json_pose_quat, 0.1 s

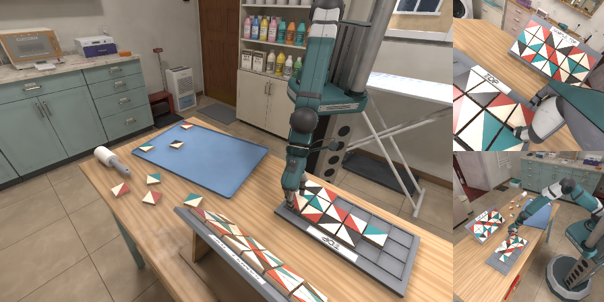R 341 566 50, -26 7 -96, 75 64 -16, 28, tips 15 17 124, 15 75 126, 6 45 63. Base. Camera 615 986 554, -12 -81 -58, -99 15 -1
{"arm": {"position": [0.341, 0.566, 0.050], "rotation": [0.135, -0.425, -0.895, 0.024], "gripper": 0.028, "thumb": [0.015, 0.017, 0.124], "index": [0.015, 0.075, 0.126], "middle": [0.006, 0.045, 0.063]}, "base": [0.000, 0.000, 0.000]}

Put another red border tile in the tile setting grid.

{"arm": {"position": [0.342, 0.566, 0.042], "gripper": 0.012, "thumb": [0.016, 0.030, 0.122], "index": [0.017, 0.062, 0.124]}}
